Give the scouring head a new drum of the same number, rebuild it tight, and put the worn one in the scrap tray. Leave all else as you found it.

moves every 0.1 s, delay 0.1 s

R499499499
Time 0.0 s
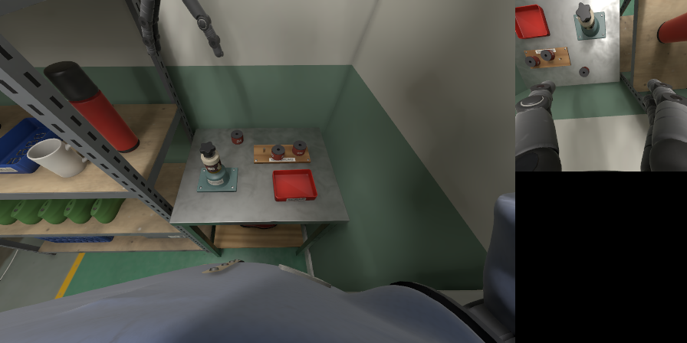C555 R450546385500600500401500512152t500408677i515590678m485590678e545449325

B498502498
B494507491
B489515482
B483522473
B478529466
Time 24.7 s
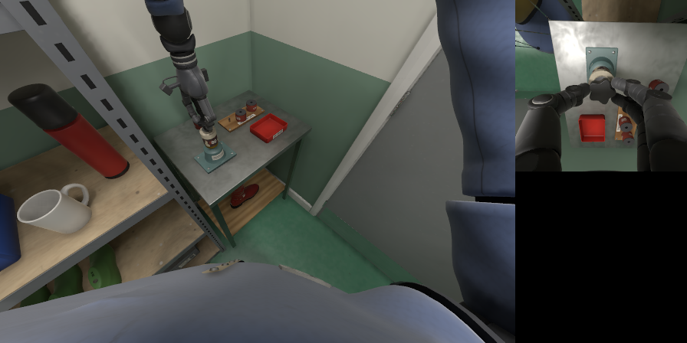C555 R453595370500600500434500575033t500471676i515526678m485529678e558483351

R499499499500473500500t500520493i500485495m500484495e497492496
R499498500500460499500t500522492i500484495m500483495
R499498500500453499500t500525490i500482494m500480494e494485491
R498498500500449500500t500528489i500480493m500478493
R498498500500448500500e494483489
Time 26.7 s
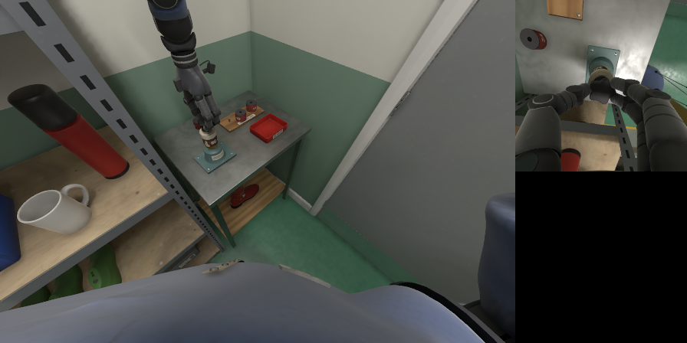C555 R453595370500600500587500450032t500472676i515525677m485528678e538449323

R497498496499445500500e482487482
R498498496500445500500e480487480
R498498496500448500500e481489481
R499498497500451500500e491496492
R500498497499455500500e498500499
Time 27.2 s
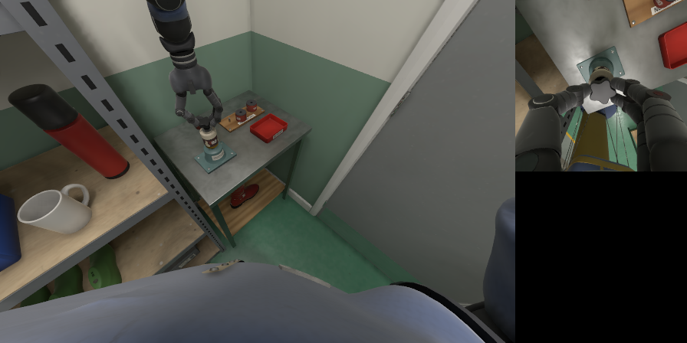C555 R453595370500600500590499543032t500472676i515526678m485528678e530443314

R500498498499459500500e505504506
R500498498500464500500e512508513
R500498498500476501500
Re507505508
hold
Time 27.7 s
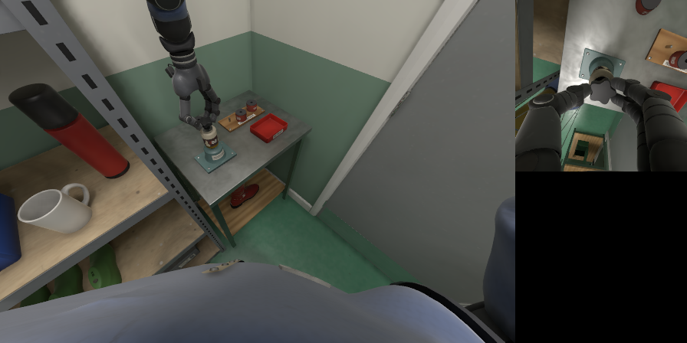C555 R453595370500600500550500586032t500472676i515525678m485528678e533445317

hold
Rt500523491i500482494m500481494e503504506
R500498499500501500500t500510497i500492498m500492498e506507510
Rt500499500i500501500m500501500e508508512
R500499499500502500500t500498500i500502500m500502500e508508511
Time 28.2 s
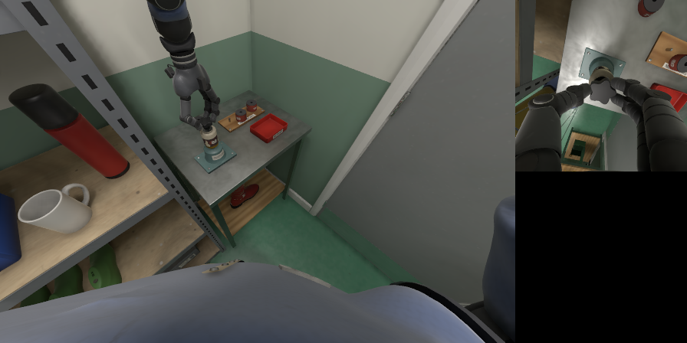C555 R453595370500600500551500586033t500472676i515526678m485529678e536446320

R500499499500505500500t500498500i500503500m500503500e506507509
R500499499500508500500t500497500i500504500m500504500
R499499499500516500500t500490500i500511500m500509500
R499499499500525500500t500490500i500511500m500507500
R499499499500538500500t500493500i500508500
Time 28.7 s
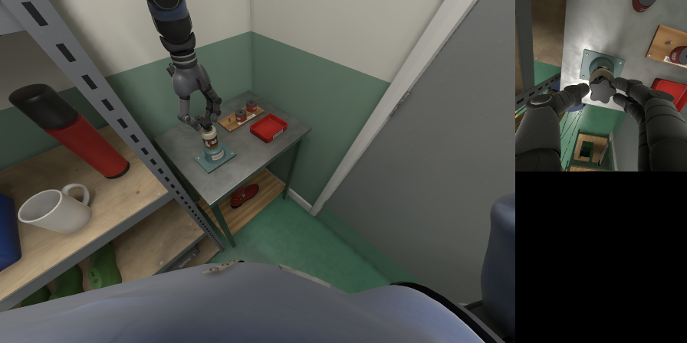C555 R453595370500600500565500576048t500464677i515534678m485536678e540449324

R500499499500548500500i500503500
R499500499500553500500e513517519
R499499499500553500500
R499499498500554499500
R499499499500554499500
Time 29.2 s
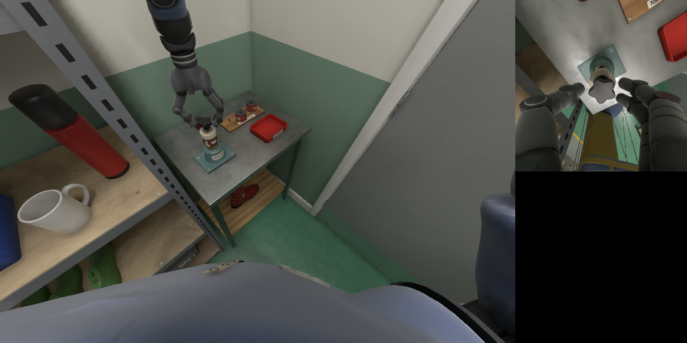C555 R453595370499600500600501497056t500460677i515539678m485539678e547458333

R499500499500553500500e510519517
R499500499500553500500
R500499499500553500500
R499499499500552499500
R499499499500550499500e505517513
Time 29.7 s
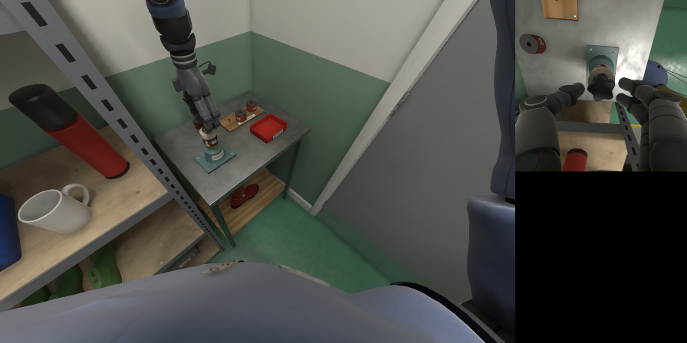C555 R453595370499600500554500416056t500460677i515539678m485539678e553468342

R499499499500547499500
R500499499501546500500e503508506
R500500499501547500500
R499499498500549500500e504514509
R499500499500551500500
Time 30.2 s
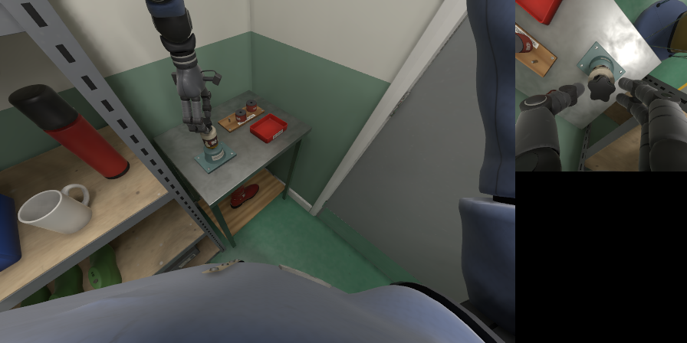C555 R453595370500600500471500404056t500460677i515539678m485539678e556474346

R499499499500551500500
R500499499500551499500e504517511
R500499498500551499500
R499499498500551500500e503516509
R499500498500551500500
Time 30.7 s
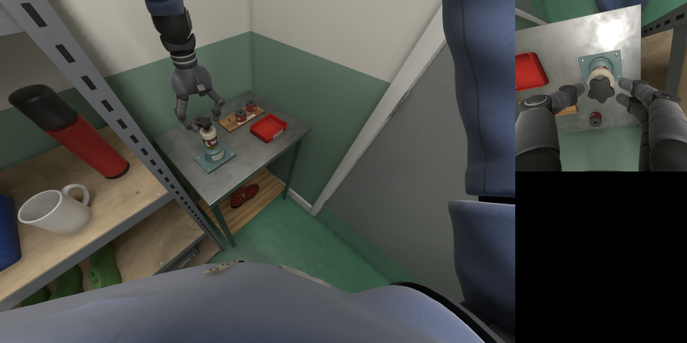C555 R453595370500600500406500466056t500460677i515539678m485539678e558483351

R499499499500551500500
R499499499500551500500e502516508
R499499499500550500500
R499499498500545500500e498496498
R499500498500537499500e494477488
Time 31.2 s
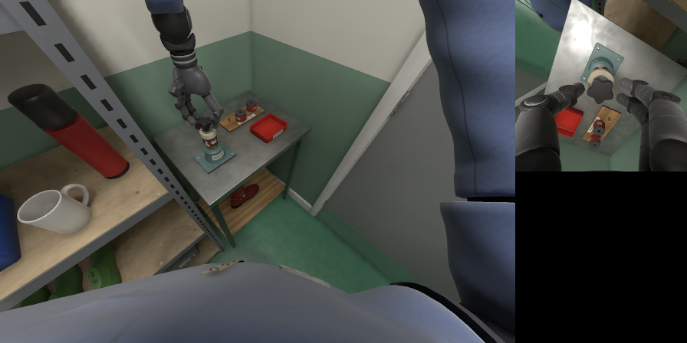C555 R453595370500600500416500554056t500460677i515539678m485539678e559488354

R499498498500523499500e494477488
R499498499500509500500
hold
R500500500
hold
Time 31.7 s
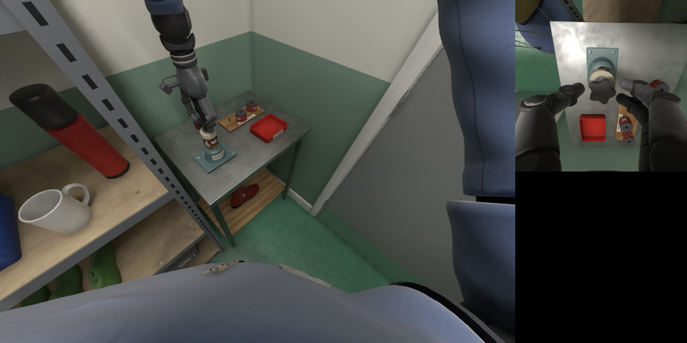C555 R454595370500600500434500575056t500460677i515539678m485539678e558482351

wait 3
R499499499
hold
hold
Rt500505500i500495500m500495500
hold
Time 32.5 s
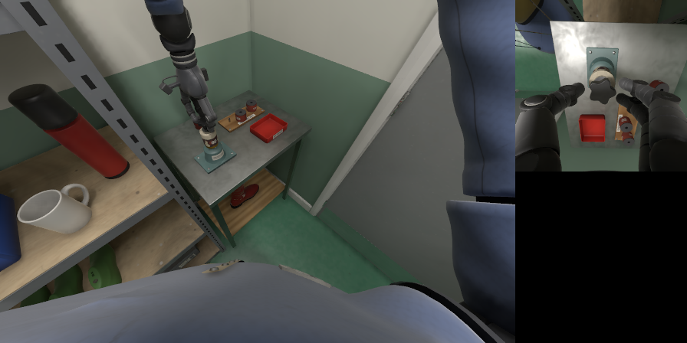C555 R453595369500600500434500575055t500460677i515538678m485538678e558482351

Rt500505500i500495500m500495500
Rt500505500i500495500m500495500
Rt500505500i500495500m500495500
Rt500505500i500495500m500495500
Rt500505500i500495500m500495500
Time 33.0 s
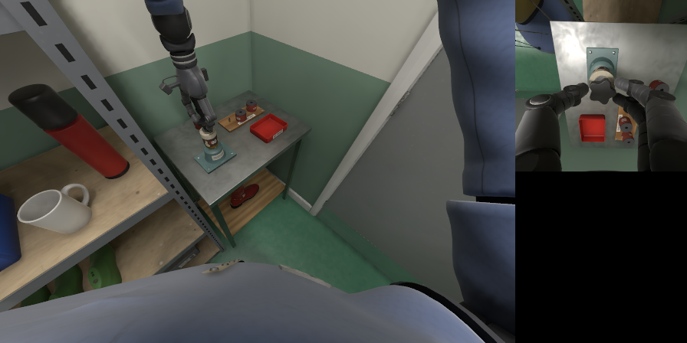C555 R453595369500600500434500575040t500468677i515530678m485531678e558482351

Rt500505500i500495500m500499500
Rt500501500i500495500
Ri500495500
Rt500510497i500494498m500491498
Rt500519494i500488496m500484496
R499499499500494500500t500522492i500486495m500482495
R499499499500481500500
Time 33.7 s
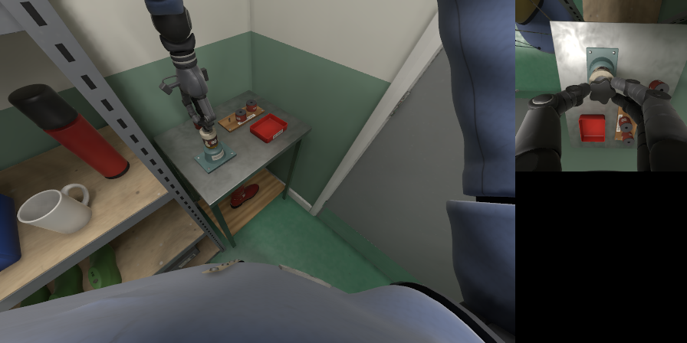C555 R453595369500600500433500574033t500472677i515526678m485529678e558482351

R499499499500467500500i500486496e497490494
R499498499500456500500t500523491i500484495m500481494
R498498500500450500500t500527489i500481493m500478492e494484490
R498499500500449500500t500529488i500480493m500477492
R497498500500447500500e493483489
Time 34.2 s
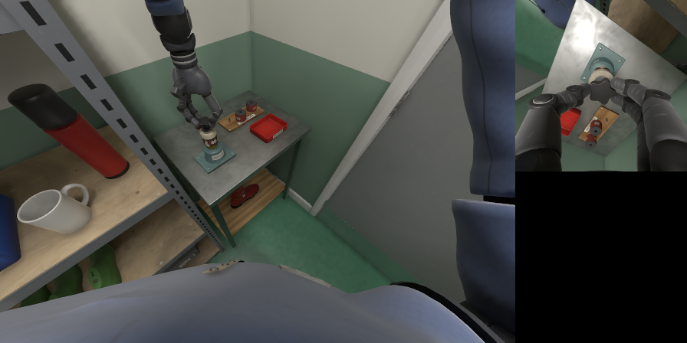C555 R454595370500600500401500515032t500472676i515525678m485528678e555475346

R497498500500447500500
R496498500500448500500e492482488
R496498499500449501500e491482487
R496498499500448501500e491483487
R495498499500448501500e490485487
